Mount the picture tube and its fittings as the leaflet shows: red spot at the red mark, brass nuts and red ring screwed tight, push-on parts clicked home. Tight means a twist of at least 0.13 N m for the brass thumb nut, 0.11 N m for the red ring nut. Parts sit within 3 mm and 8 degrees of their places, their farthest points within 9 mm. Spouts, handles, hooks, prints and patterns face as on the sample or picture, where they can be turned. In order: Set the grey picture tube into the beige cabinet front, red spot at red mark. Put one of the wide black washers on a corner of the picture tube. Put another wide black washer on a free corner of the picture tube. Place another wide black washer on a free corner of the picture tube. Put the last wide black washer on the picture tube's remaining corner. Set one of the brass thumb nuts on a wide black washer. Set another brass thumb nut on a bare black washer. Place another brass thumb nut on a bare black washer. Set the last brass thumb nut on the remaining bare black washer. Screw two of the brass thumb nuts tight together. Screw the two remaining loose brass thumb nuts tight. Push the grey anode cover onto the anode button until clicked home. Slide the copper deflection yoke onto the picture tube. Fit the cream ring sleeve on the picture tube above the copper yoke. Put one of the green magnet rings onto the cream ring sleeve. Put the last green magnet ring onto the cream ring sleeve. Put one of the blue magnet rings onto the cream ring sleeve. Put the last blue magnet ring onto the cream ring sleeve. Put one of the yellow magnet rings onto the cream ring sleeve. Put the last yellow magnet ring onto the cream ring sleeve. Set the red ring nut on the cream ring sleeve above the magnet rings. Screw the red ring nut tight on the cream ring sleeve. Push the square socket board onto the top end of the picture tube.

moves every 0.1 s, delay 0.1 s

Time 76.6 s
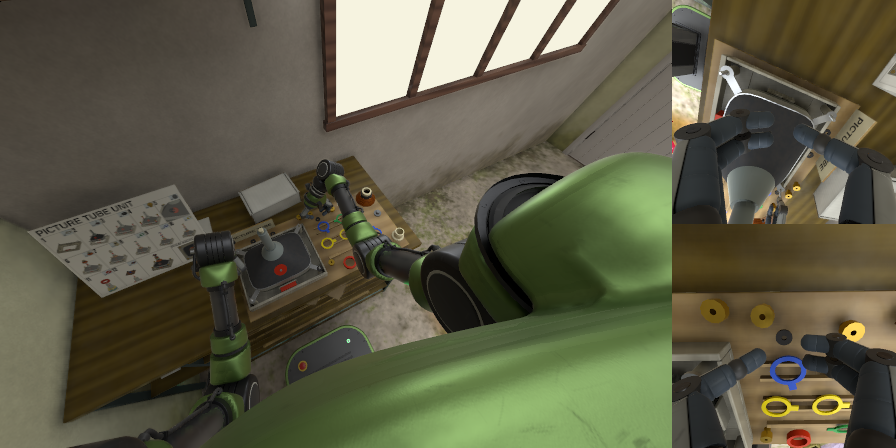C558 R483701383501600500586500551031t500475630i512523631m488524631e530645311 L421673319500600500430500572019t500518630i512482631m488483630e445657230

Rt500503500i500499500m500498500
Rt500503500i500497500m500497500
Rt500503499i500496499m500497499
Rt500501500i500499500m500500501
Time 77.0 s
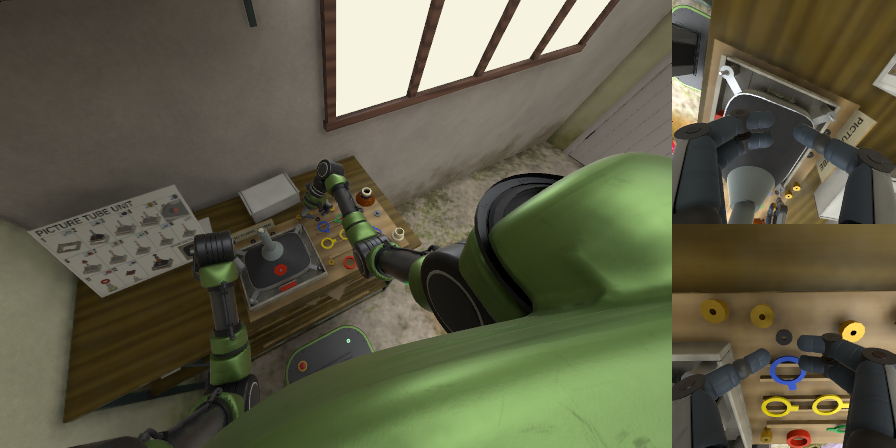C558 R483701383501600500586500551025t500478629i512521630m488521630e529645311 L421673319500600500430500572019t500518630i512482631m488483630e445657230

Rt500502500i500499500m500499500
R500503499t500502501i500499501m500498501
R500510499500500501500t500501500i500499500m500498500
R500516499i500500501m500500501
R500518499i500499500m500499500
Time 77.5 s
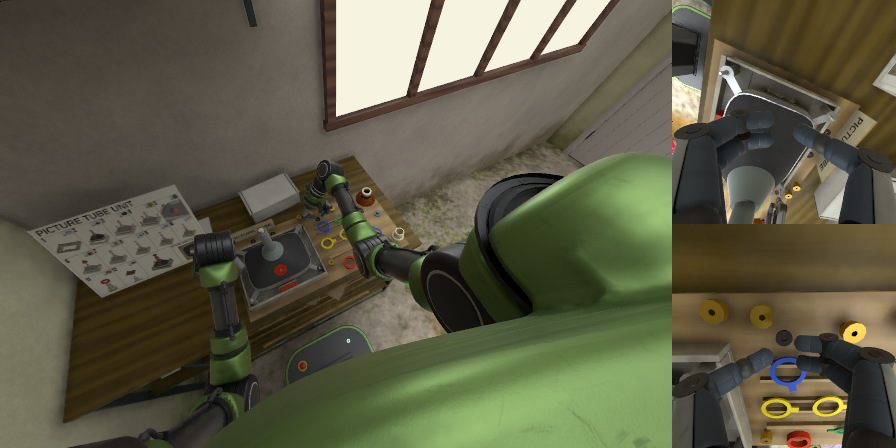C558 R483702383500600500586500551021t500481629i512518631m488519631e530645311 L421673319500600500430500572019t500518630i512482631m488483630e445657230

R500516499
R500512499t500500501
R501508499
hold
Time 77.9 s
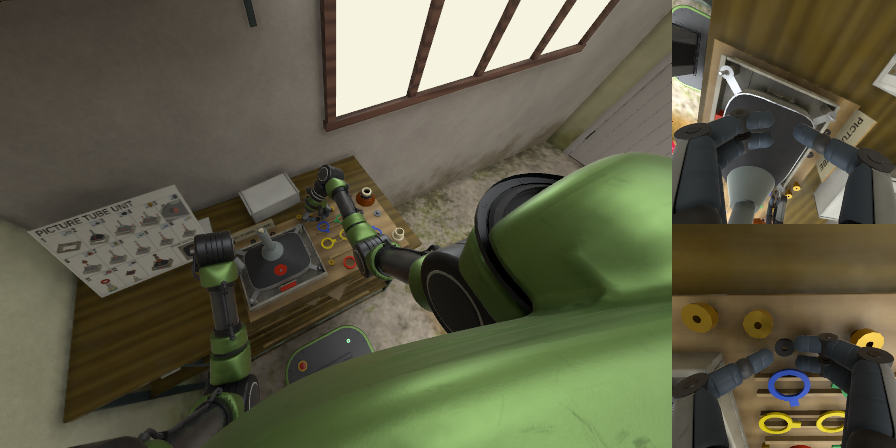C558 R483707383500600500586500551020t500481629i512518631m488518631e529645312 L421673319500600500430500572019t500518630i512482631m488483630e445657230

R500502499
hold
Rt500501500
hold
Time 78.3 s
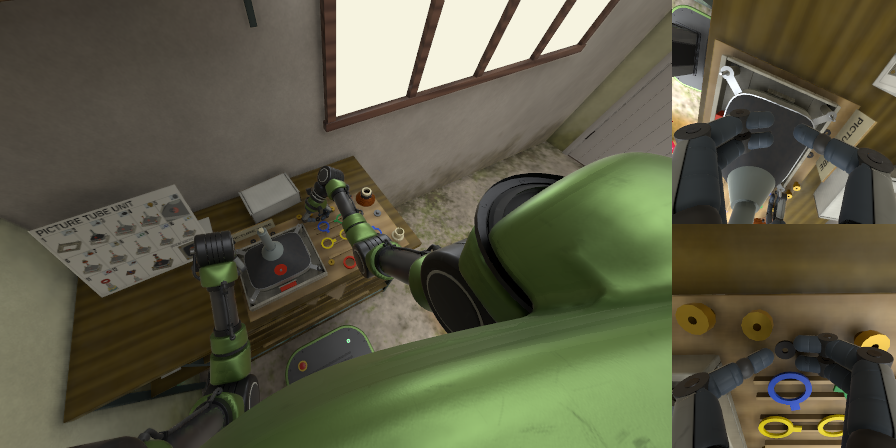C558 R483708383499600500586501551019t500482629i512518631m488518631e529645312 L421673319500600500430500572019t500518630i512482631m488483630e445657230

hold
R501501500t500505501i500495500m500495500
hold
Rt500505500i500495500m500495500
R502501499t500505500i500495500m500495500
Rt500505500i500495500m500495500
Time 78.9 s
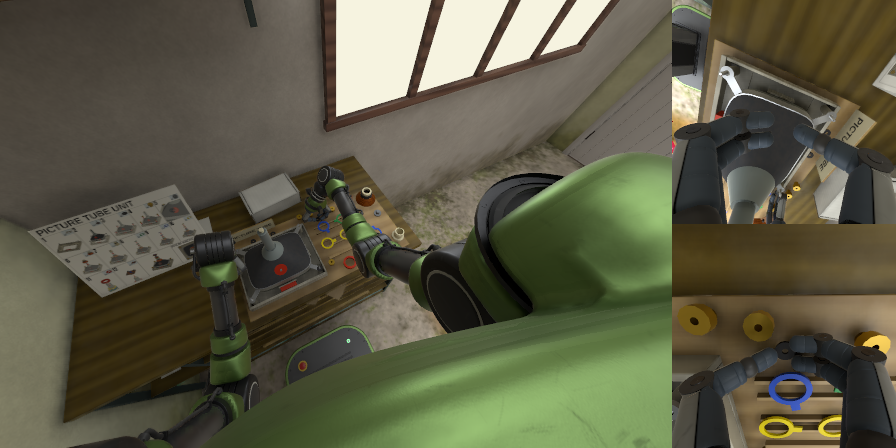C558 R483708384499600500586501551010t500486629i512513631m488513631e530644312 L421673319500600500430500572019t500518630i512482631m488483630e445657230

Rt500500499i500499499m500499499
Rt500502498i500498498m500498498
Rt500502498
Rt500503499m500498499
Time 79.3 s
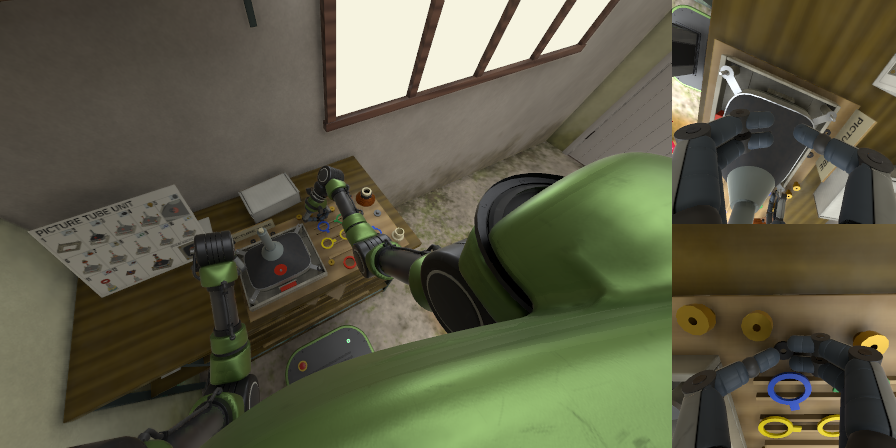C558 R483708383499600500586500551008t500487628i512512631m488512631e529645312 L421673319500600500430500572019t500518630i512482631m488483630e445657230

hold
Ri500497499
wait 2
R501494499
R501488498
R499479498
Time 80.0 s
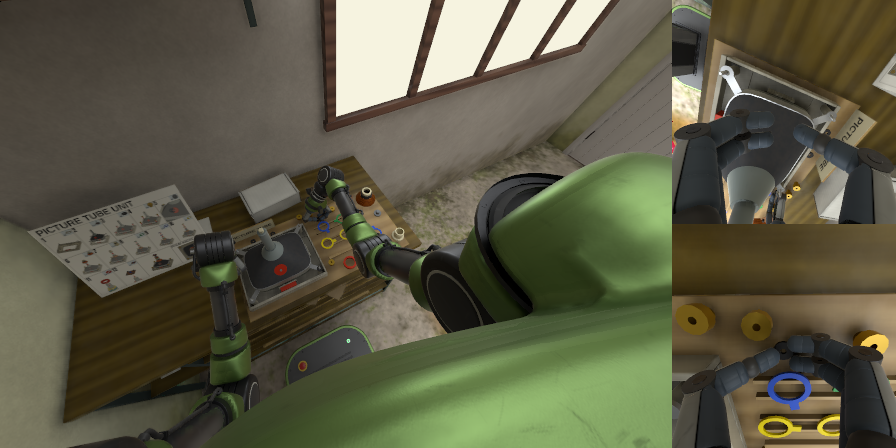C558 R483707383500600500586500551008t500487629i512512631m488512631e530645312 L421673319500600500430500572019t500518630i512482631m488483630e445657230

R496471495500499500500
R488462488500498500500
R479455479500497500500
R470451471500496500500
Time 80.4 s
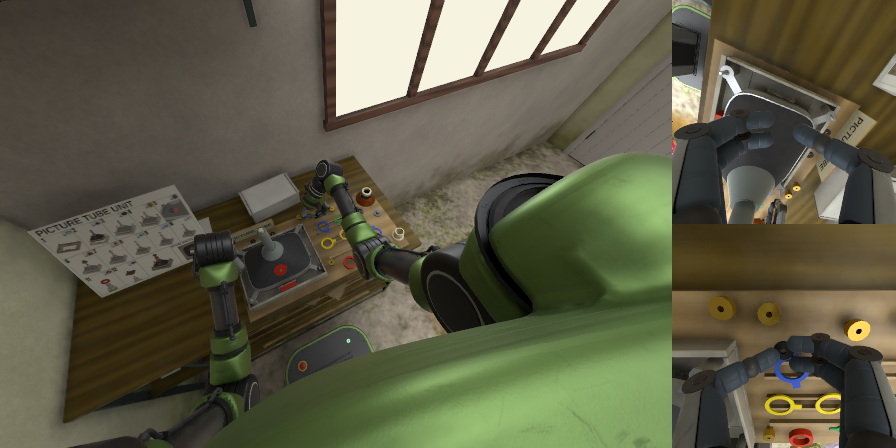C558 R481698381500600500585500552008t500487629i512512631m488512631e529645311 L421673319500600500430500572019t500518630i512482631m488483630e445657230

R466451466500495500500
R465459465500495500500
R467469467500495500500
R476487476
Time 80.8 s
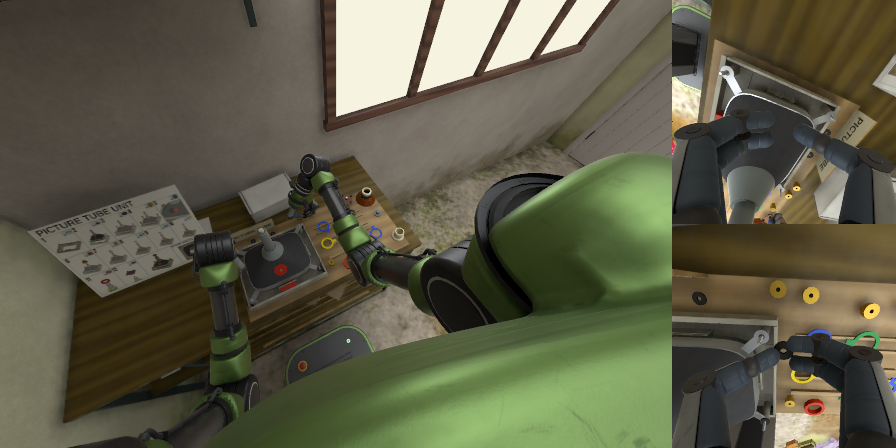C558 R469683370500600500582500557008t500487629i512512631m488512631e525646306 L421673319500600500430500572019t500518630i512482631m488483630e445657230

R486501486
R495508494499499500500
R499507498
hold
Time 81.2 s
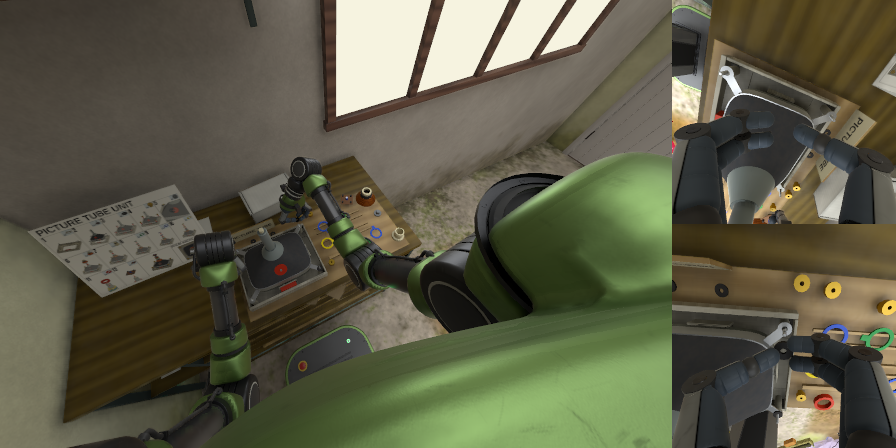C558 R466684367500600500581500559008t500487629i512512631m488512631e524647305 L421673319500600500430500572019t500518630i512482631m488483630e445657230

hold
hold
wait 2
R501505500
R501511500
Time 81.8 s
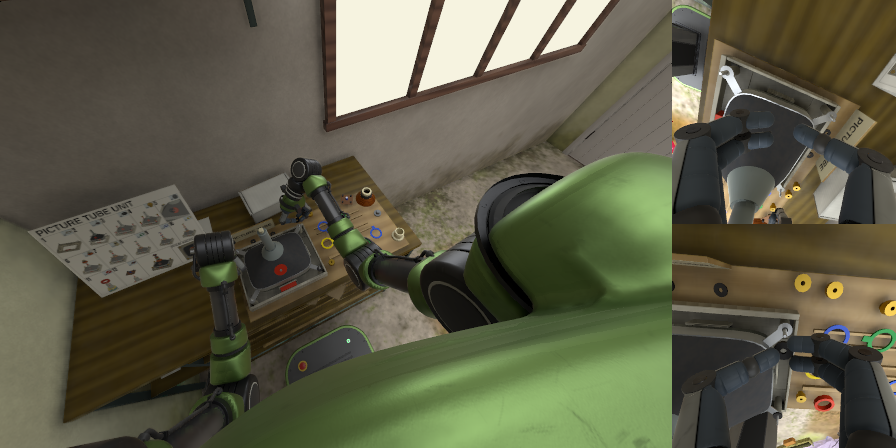C558 R466684367500600500581500559008t500487629i512512631m488512631e524647305 L421673319500600500430500572019t500518630i512482631m488483630e445657230

R501516500
R501517500501500500500
R501515500
R500512499
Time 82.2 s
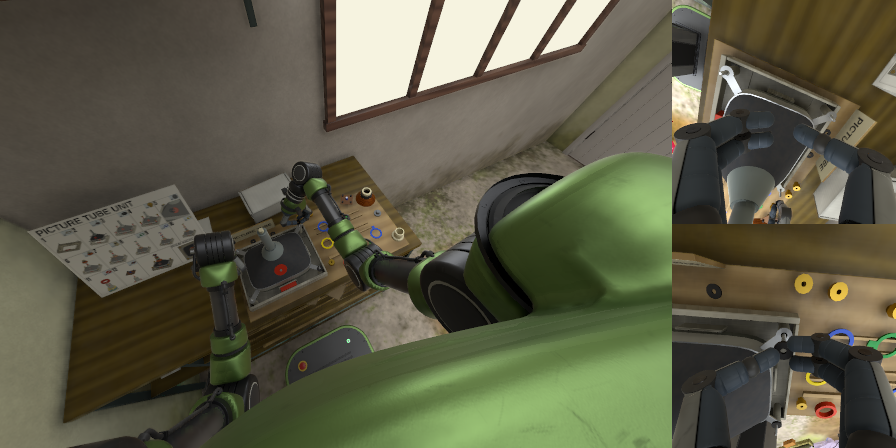C558 R466689367500600500581500559008t500487629i512512631m488512631e524647304 L421673319500600500430500572019t500518630i512482631m488483630e445657230

R500508499
hold
R501502499
hold
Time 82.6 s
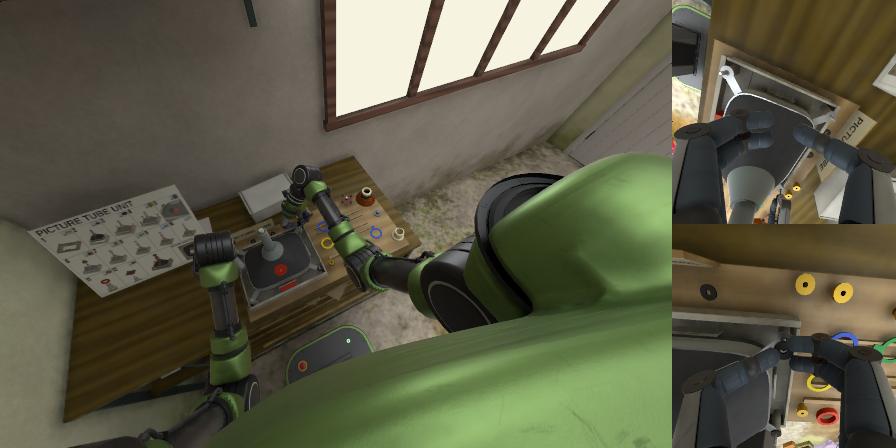C558 R466692367500600500581500559008t500487629i512512631m488512631e524647304 L421673319500600500430500572019t500518630i512482631m488483630e445657230

hold
R500500499
hold
R500500499
R500500499
hold
R500500500
hold
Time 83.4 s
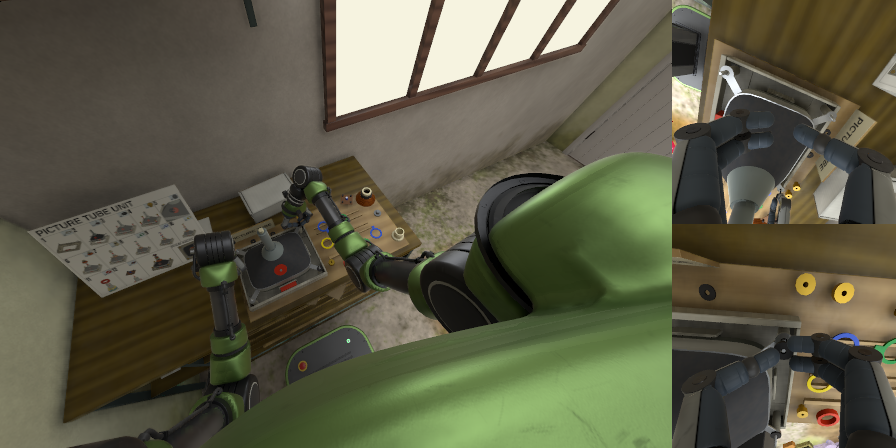C558 R466692367500600500581500559008t500487629i512512631m488512631e525647304 L421673319500600500430500572019t500518630i512482631m488483630e445657230

R501501499
hold
hold
hold
R500503499
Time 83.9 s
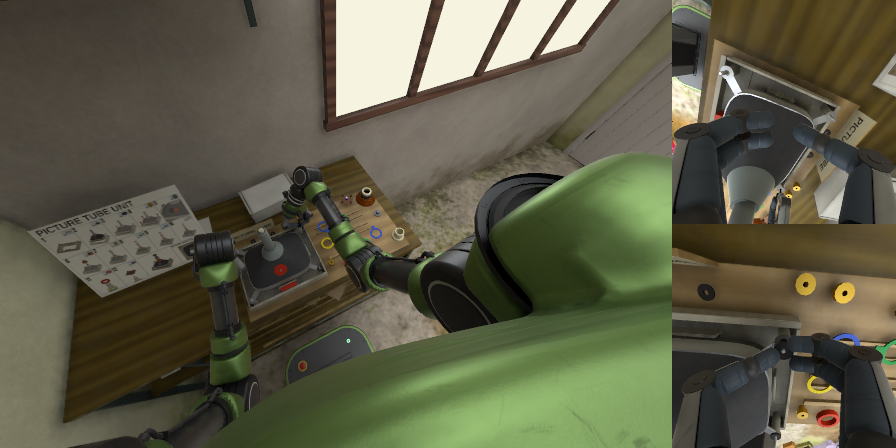C558 R466693367500600500581500559008t500487629i512512631m488512631e525647304 L421673319500600500430500572019t500518630i512482631m488483630e445657230

R500506499
R500509499
R500509499
R501507499
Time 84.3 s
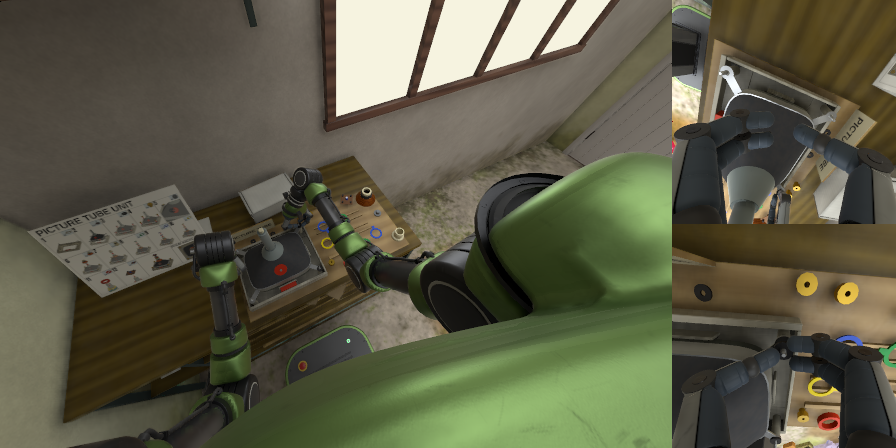C558 R466695367500600500581500559008t500487629i512512631m488512631e525647304 L421673319500600500430500572019t500518630i512482631m488483630e445657230

hold
R501501499
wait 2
Rt500502499i500499499m500499499
Rt500500501i500499500m500499500
Rt500498500i500502500m500502500
Rt500497500i500503500m500503500
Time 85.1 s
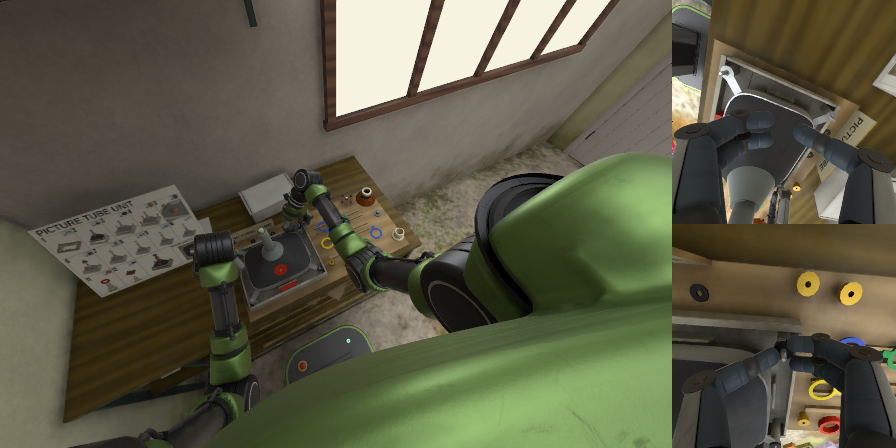C558 R466696367500600500581500559008t500487629i512512631m488512631e525647304 L421673319500600500430500572019t500518630i512482631m488483630e445657230

Rt500495500i500505500m500505500
Rt500495500i500505500m500505500
hold
hold
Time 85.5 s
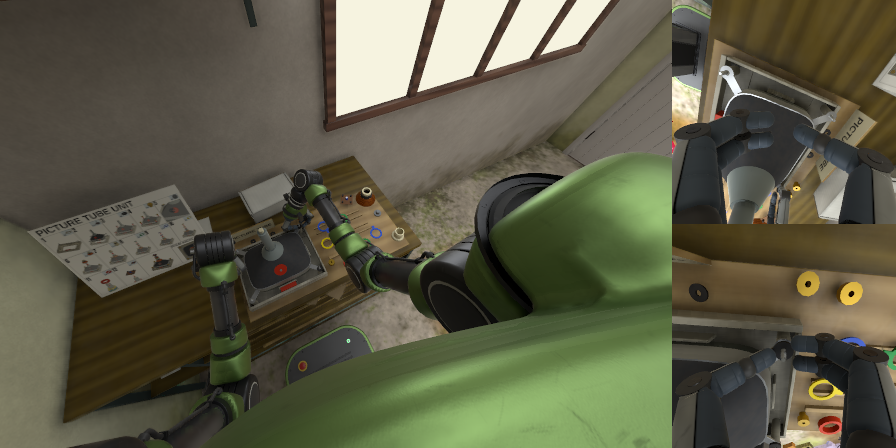C558 R466696367500600500581500559017t500483629i512516631m488516631e525648303 L421673319500600500430500572019t500518630i512482631m488483630e445657230

hold
hold
R500491499 L498500501502490500500
R500482499 L495500504504480500500
R500471499500501500500 L491500506507470500500
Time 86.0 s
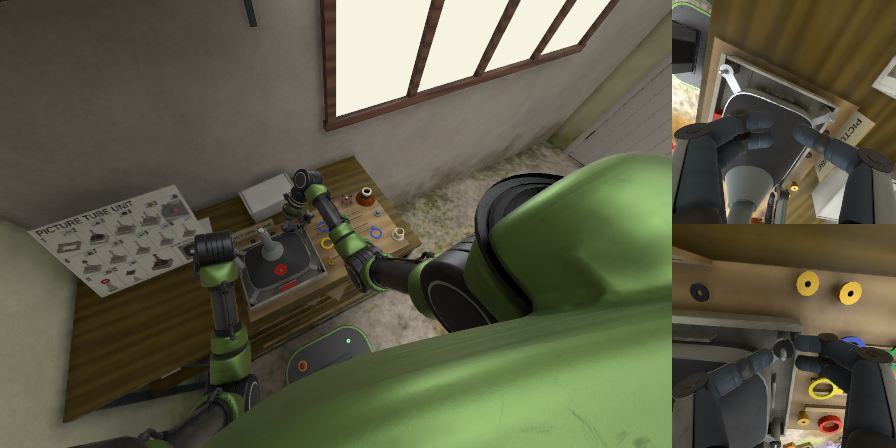C558 R466695367500600500581500559020t500481629i512518631m488518631e525647304 L421673319500600501427500568019t500518630i512482631m488483630e445657230

R500466499500505500500 L489500508510464501500
R500471499500515500500 L488500508511460500500
R500480499500526500500 L487500509513459500500
R501489499499530500500 L488499509514459499500
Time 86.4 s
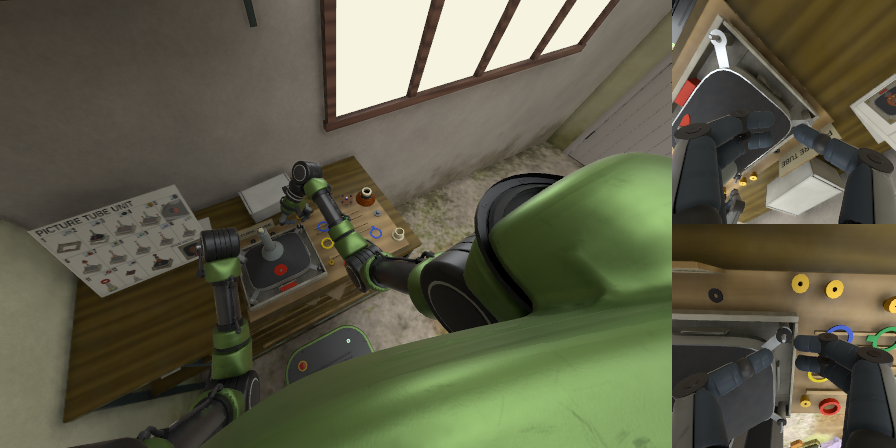C558 R466685367500600500588500548020t500481629i512518631m488518631e525648303 L417674322498599512404494529019t500518630i512482631m488483630e445657233

R501493499499528500500 L488499509515460498500
R501496499500519500500 L489499509517461497500
R500498499 L489500509519462496500
L489500509520463495500
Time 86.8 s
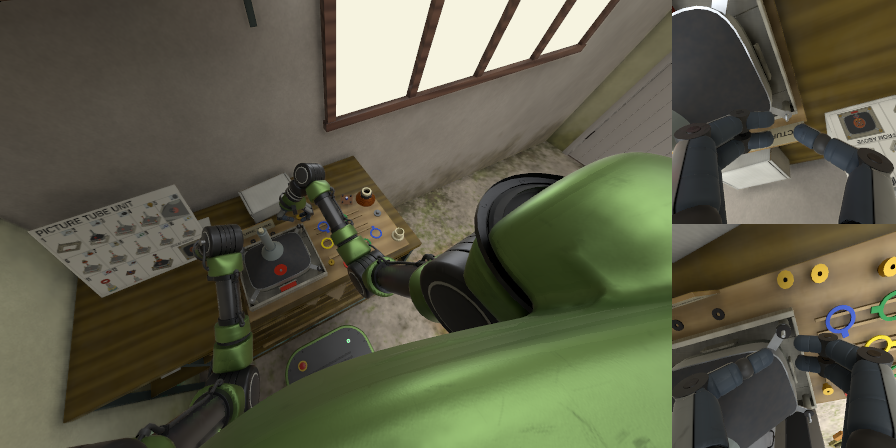C558 R466684367500600500597500525020t500481629i512518631m488518631e526649301 L413674326493596525401495490019t500518630i512482631m488483630e445656235

L490500509520464493500
L491500509521466492500
L492500510521467491500
L493500510520468489500
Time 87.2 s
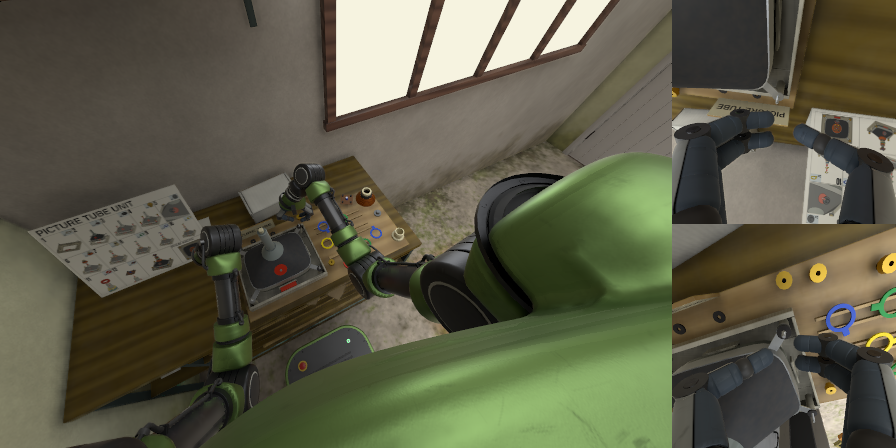C558 R466684367500600500597500524020t500481629i512518631m488518631e527649300 L410674329487589543412509453019t500518630i512482631m488483630e445656235

L494500510520469487500
L495500511519470486500
L496500512519471485500
L496500513518472484500
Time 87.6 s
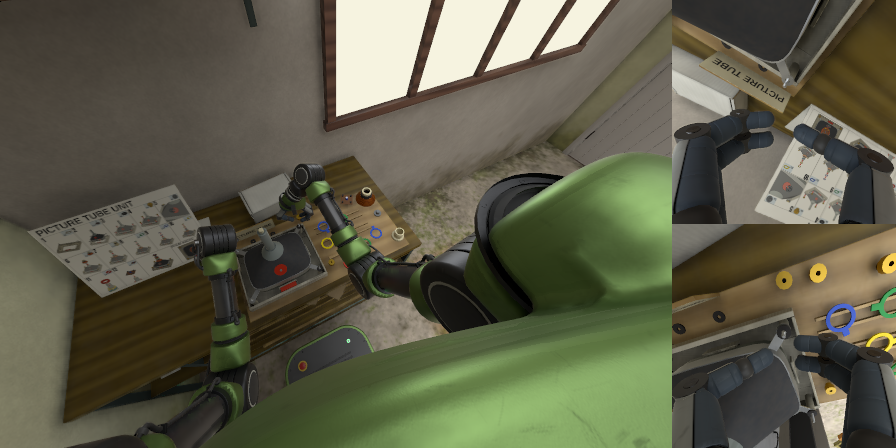C558 R466684367500600500597500524020t500481629i512518631m488518631e527649300 L408674333482581556436533431019t500518630i512482631m488483630e444656236

L497500513517473482500
L499502512515474481500
L501503512514475479500
L502504511512476479500
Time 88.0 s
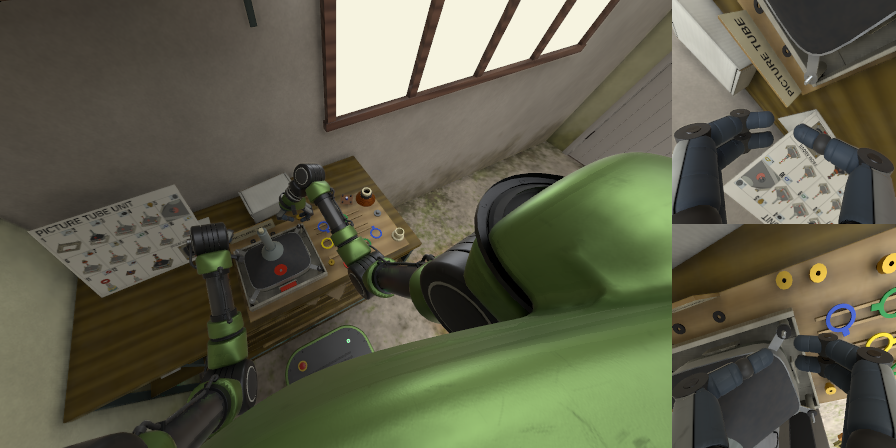C558 R466684367500600500597500524020t500481629i512518631m488518631e527649300 L407674338479574564467556424019t500518630i512482631m488483630e443656237

L503505511511476478500
L503506510509476477500
L504507510508476476500
L504507509507476476500
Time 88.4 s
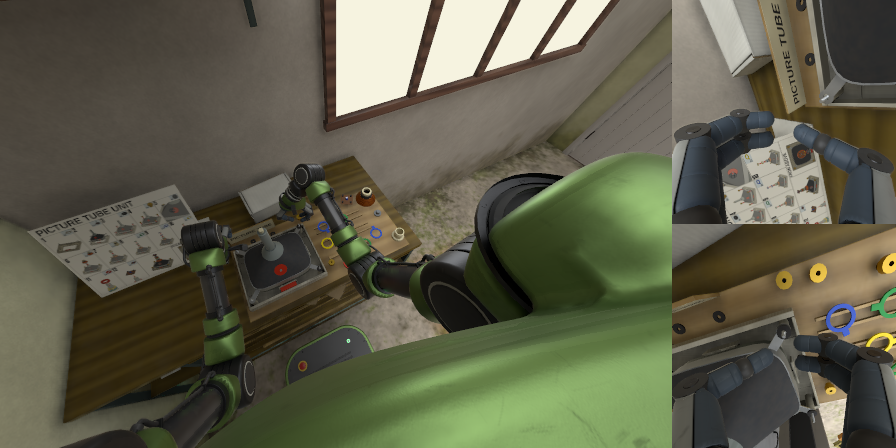C558 R466684367500600500597500524020t500481629i512518631m488518631e527649300 L408676342479571567508569428019t500518630i512482631m488483630e441655240

L505508509506476476500
L505508509504476476500
L505508509502476475500
L506508509500476475500
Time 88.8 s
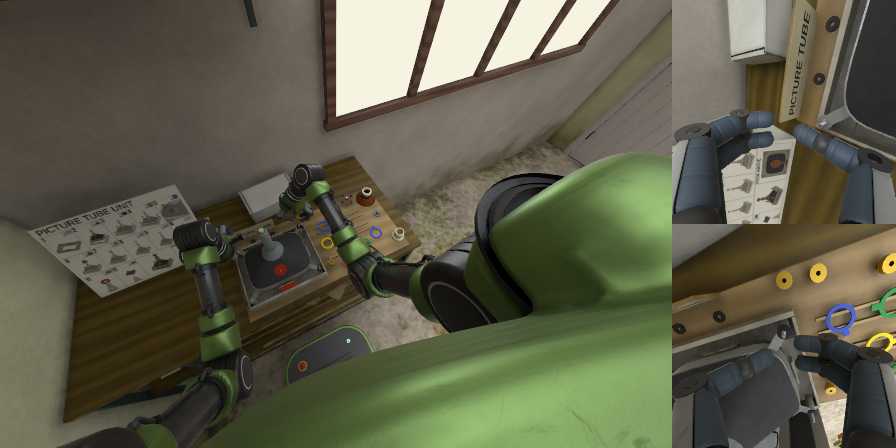C558 R466684367500600500597500524020t500481629i512518631m488518631e527649300 L410679345481573565544566439019t500518630i512482631m488483630e439655242

L506509509499475475500
L506510508497474475500
L506509509496473476500
L506509509494472476500
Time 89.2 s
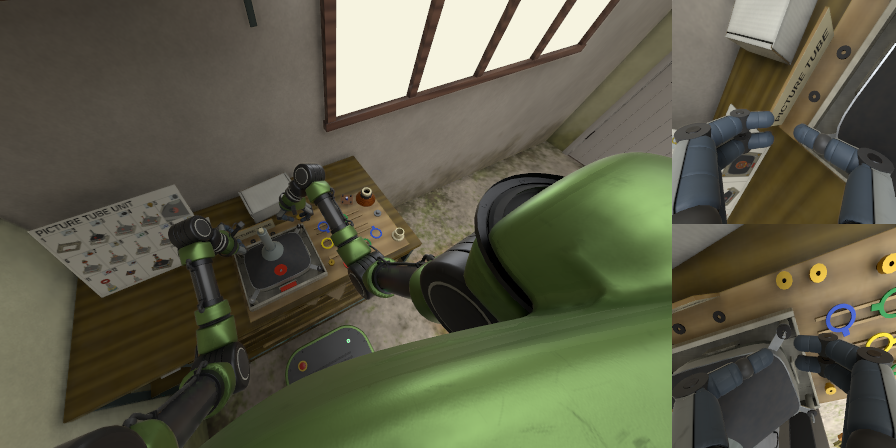C558 R466684367500600500597500524020t500481629i512518631m488518631e527649300 L411682348484579559572550453019t500518630i512482631m488483630e437654245

L507510509492471477500
L507510509491470477500
L507511509489469478500
L507511509488468479500
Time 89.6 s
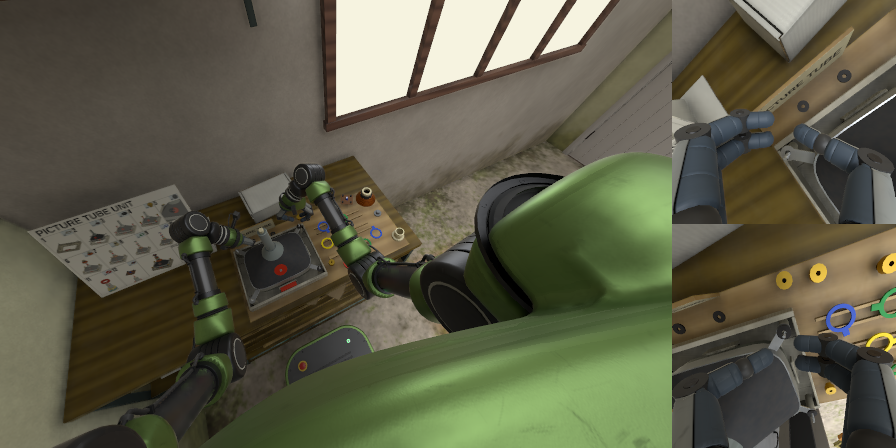C558 R466684367500600500597500524020t500481629i512518631m488518631e527649300 L414686351488589545595522480019t500518630i512482631m488483630e435651251

L508512509487467481500
L508512509487466482500
L508514509486465484500
L508518509483466486500
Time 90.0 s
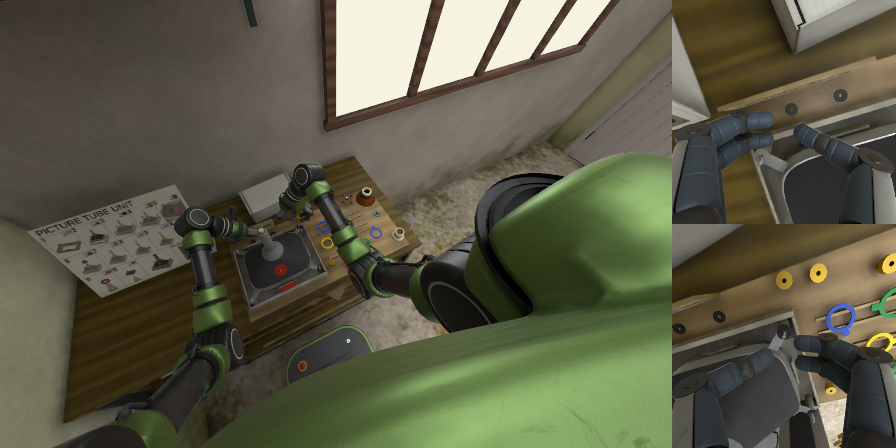C558 R466684367500600500597500524020t500481629i512518631m488518631e527649300 L416690354493595530599504511019t500518630i512482631m488483630e433650255

L507524508480469489500
L505524506481478492500
L503522503484487495500
L502515501490494497500
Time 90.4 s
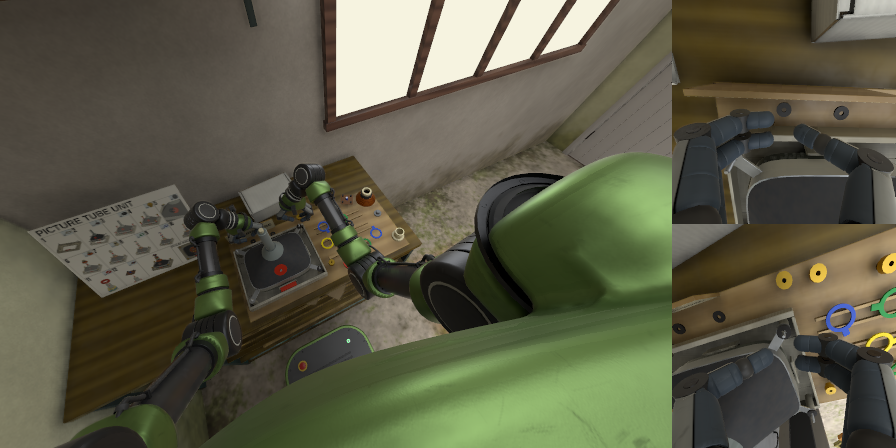C558 R466684367500600500597500524020t500481629i512518631m488518631e527649300 L418697356499600508591498541019t500518630i512482631m488483630e432646262

L501508500
L501503499498499500500
L500501499499500500500
hold
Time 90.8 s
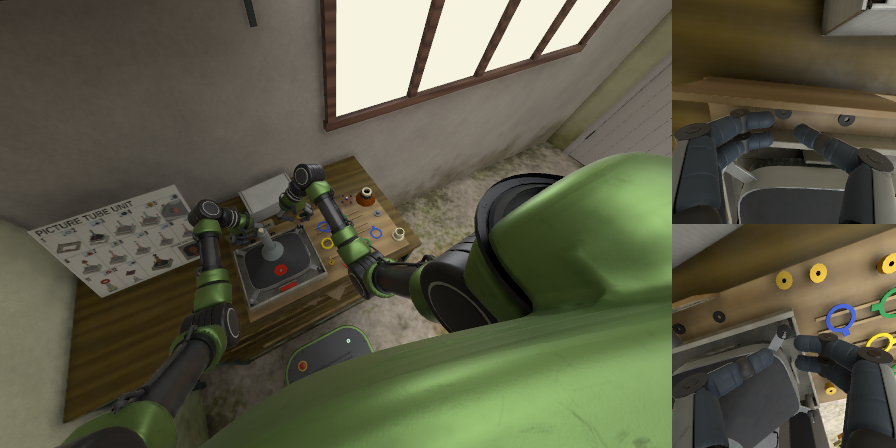C558 R466684367500600500597500524020t500481629i512518631m488518631e527649300 L418701356500600500590499545019t500518630i512482631m488483630e431644266

hold
hold
L499506500
L499512501
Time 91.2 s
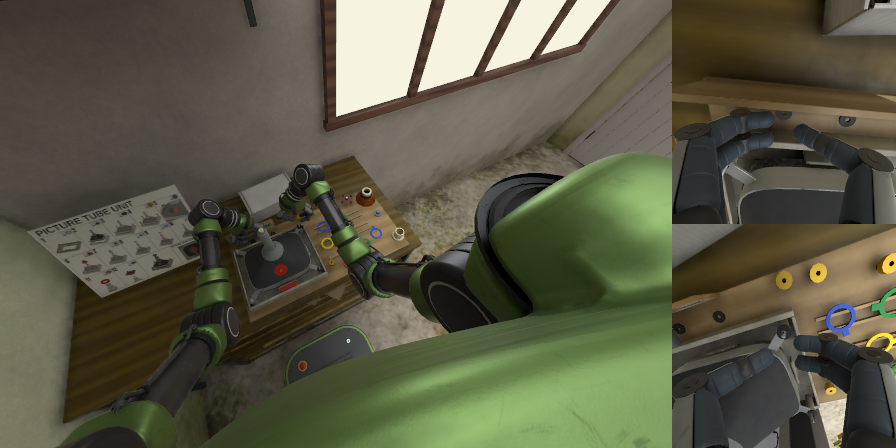C558 R466684367500600500597500524020t500481629i512518631m488518631e527649300 L418701356501600500590499544019t500518630i512482631m488483630e431644266

L499517500
L499517500
L500514499
L500510499
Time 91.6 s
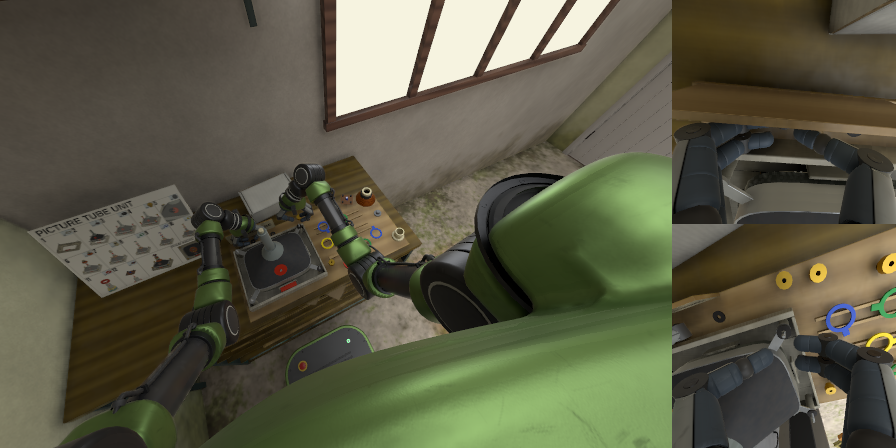C558 R466684367500600500597500524020t500481629i512518631m488518631e527649300 L417707356501600500590499544019t500518630i512482631m488483630e430643267

L500506499
hold
hold
L500501499t500501500
hold
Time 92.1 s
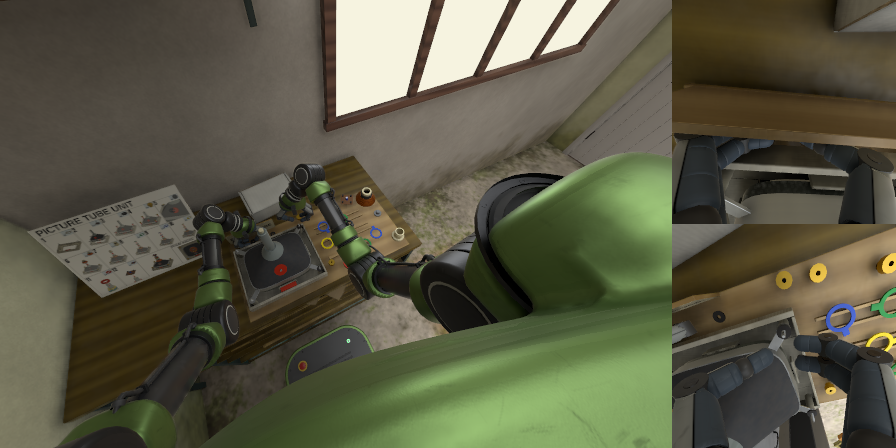C558 R466684367500600500597500524020t500481629i512518631m488518631e527649300 L417708357501600500590499544019t500518629i512482631m488483630e430643267

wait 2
Lt500496500i500505500m500505500
hold
Lt500496500i500505500m500505500
L500500499t500496501i500505500m500505500
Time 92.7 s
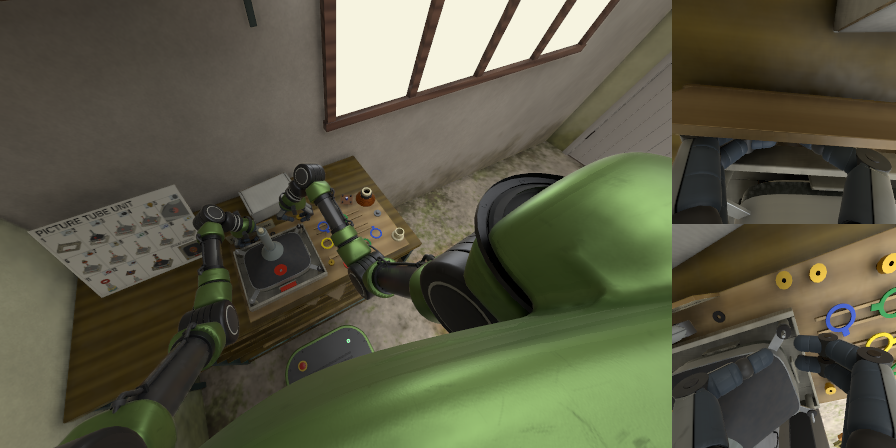C558 R466684367500600500597500524020t500481629i512518631m488518631e527649300 L417708357501600500590499544012t500516629i512486631m488487630e430643267

Lt500496501i500505500m500505500
Lt500500499i500501500m500500499
Lt500498498i500502498m500502498
hold
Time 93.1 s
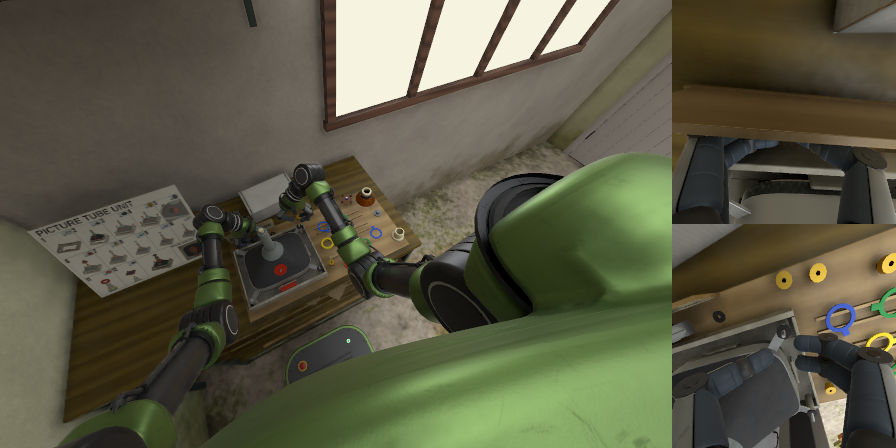C558 R466684367500600500597500524020t500481629i512518631m488518631e527649300 L417708357501600500590499544009t500514629i512488631m488488631e430643267

Lt500497499i500503498m500503499
hold
L501500499
Li500502499
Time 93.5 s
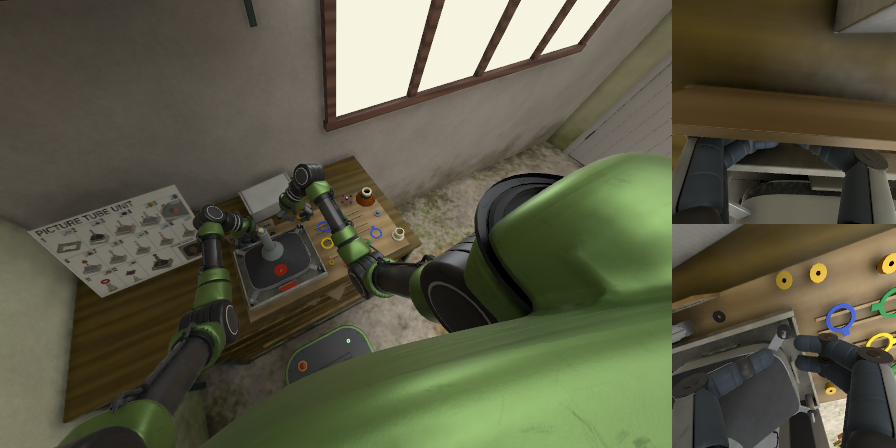C558 R466684367500600500597500524020t500481629i512518631m488518631e527649300 L417708357501600500590499544008t500514628i512489631m488489631e430643267

hold
hold
Rt500498503i500502502m500502502
Rt500486512i500514511m500514511
Rt500465518i500534517m500534517
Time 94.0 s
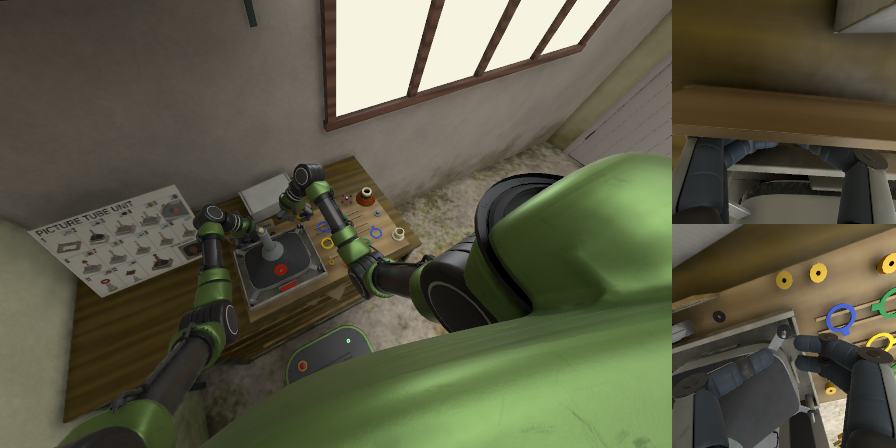C558 R466684367500600500597500524023t500479631i512519632m488519632e527649300 L417708357501600500590499544008t500513628i512489631m488488631e430643267

Rt500453513i500543513m500543513
Rt500461504i500537505m500537505
hold
Rt500490498i500513498m500513498
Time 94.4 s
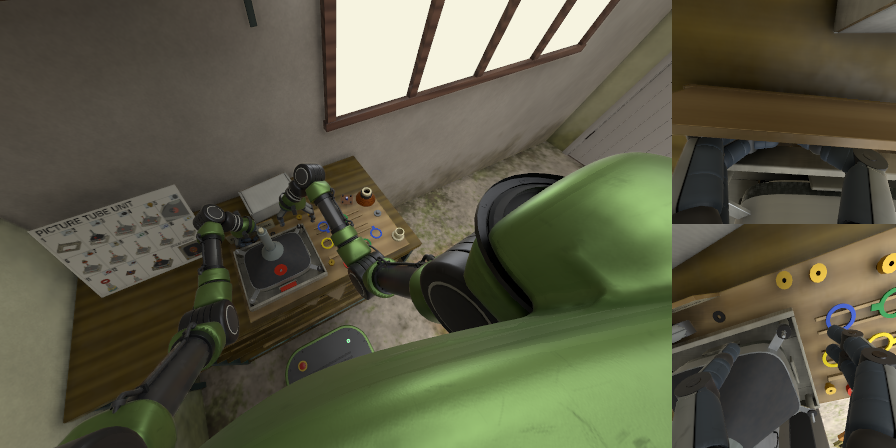C558 R466684367500600500597500524116t500431647i512565648m488565648e527649300 L417708357501600500590499544008t500513628i512489631m488488631e430643267

hold
hold
Rt500509500i500492499m500492499 L501495499
Rt500512500i500489500m500488500 L501489499
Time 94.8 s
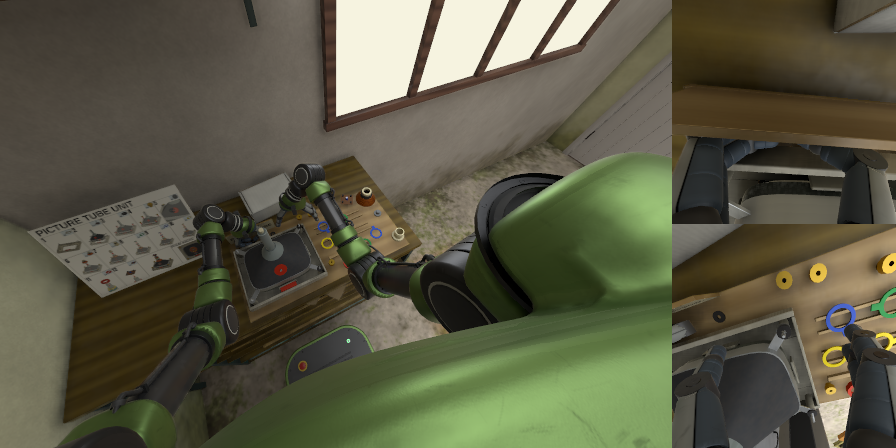C558 R466684367500600500597500524126t500425645i512573647m488573647e527649300 L417708357501600500590499544008t500513628i512489631m488488631e430643267

Rt500511500i500489500m500489500 L500482499
Rt500511500i500489500m500489500 L500476498
Rt500511500i500489500m500489500 L499467495500499500500
Rt500511500i500489500m500489500 L498457492500498500500
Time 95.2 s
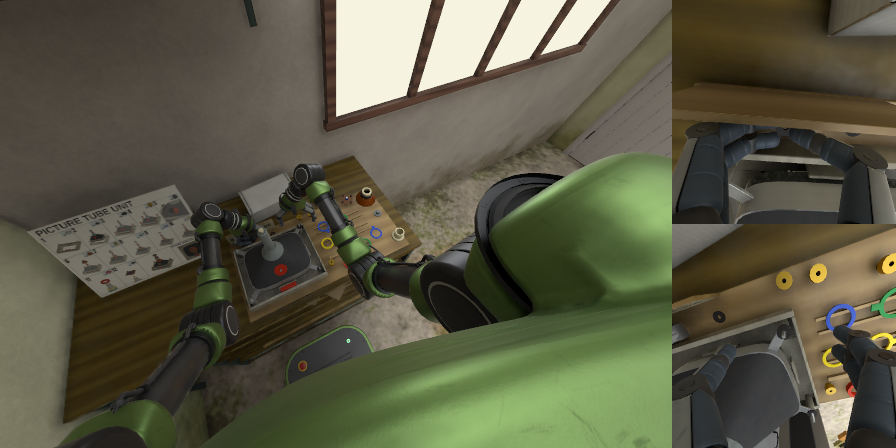C558 R466684367500600500597500524104t500439646i512560647m488560647e527649299 L417704357501600500590499544008t500514629i512489631m488489631e430643267

Rt500511500i500489500m500489500 L495448488500496500500
Rt500511500i500489500m500489500 L493445482499494500500
Rt500511500i500489500m500489500 L489450473499491500500
Rt500511500i500489500m500489500 L485461464499490500500
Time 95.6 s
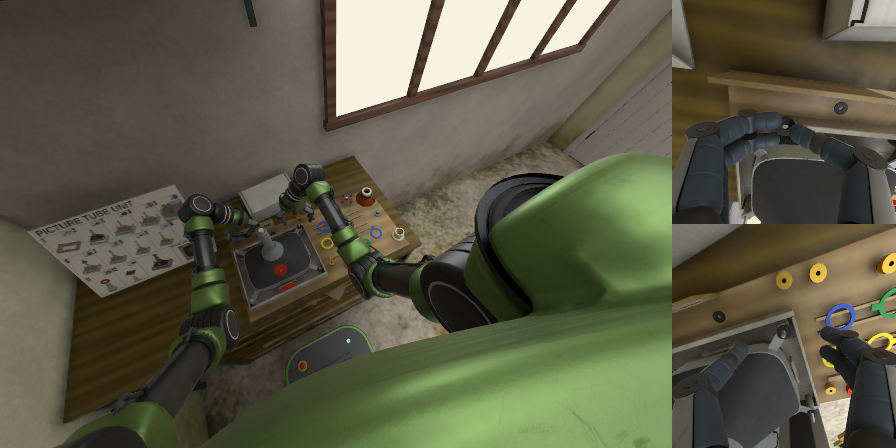C558 R466684367500600500597500524076t500453646i512546647m488546647e527649300 L416689354500600501588499547008t500514629i512489631m488489631e430645264

Rt500512500i500488500m500488500 L484479461500490500500
Rt500512500i500488500m500488500 L485495464500491500500
Rt500512500i500487500m500488500 L490508475
Rt500503499i500497499m500498499 L495513487
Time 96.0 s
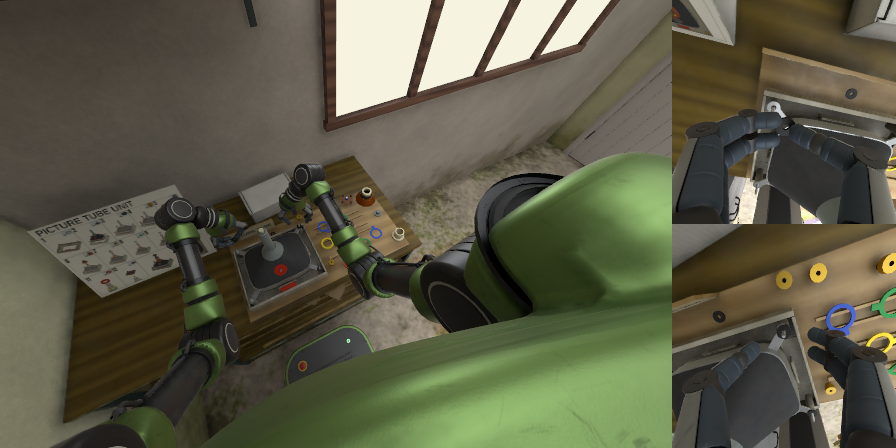C558 R466684367500600500597500524045t500469646i512530647m488530647e527649300 L411680341501600501582499557008t500514629i512489631m488489631e431650255

Rt500507498i500495499m500495499 L498511495
Rt500502500i500499500m500499500 L500507498
Rt500505500i500496500m500496500
Rt500504499i500496499m500496499
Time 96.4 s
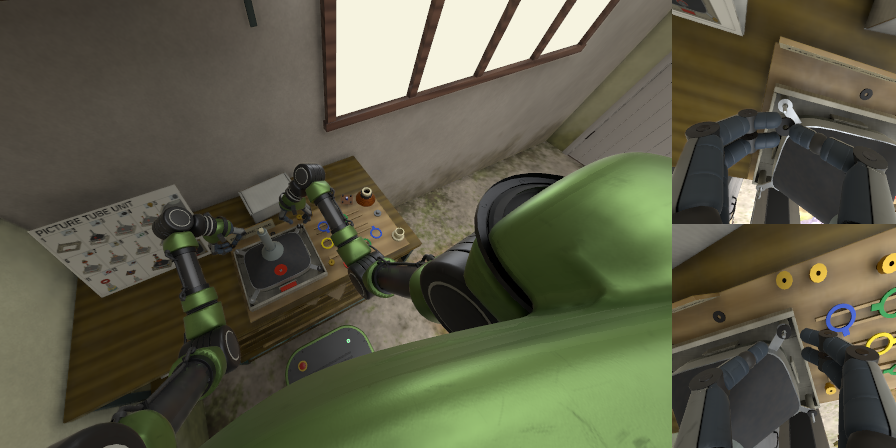C558 R466684367500600500597500524034t500475645i512525646m488526646e527649300 L410684339501600500581499559008t500514629i512489631m488489631e431650253

Rt500501500i500499500m500499500
Rt500503500i500497500m500497500
Rt500499501i500500501m500499501 Lt500497498i500501500
Rt500502500i500498500m500498500
